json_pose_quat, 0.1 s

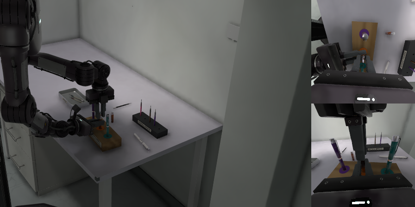R 349 96 75, 84 50 -21, 51 -86 0, 10. L 348 97 112, 0 0 -100, 95 32 0, 16. Base. Camera 204 -1387 998, 22 85 -48, 97 -22 6
{"right": {"position": [0.349, 0.096, 0.075], "rotation": [0.168, -0.750, -0.207, -0.606], "gripper": 0.010}, "left": {"position": [0.348, 0.097, 0.112], "rotation": [0.001, -0.585, -0.811, 0.000], "gripper": 0.016}, "base": [0.000, 0.000, 0.000]}

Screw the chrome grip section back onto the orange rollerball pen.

{"right": {"gripper": 0.000}, "left": {"rotation": [0.002, -0.459, -0.888, 0.001], "gripper": 0.000}}
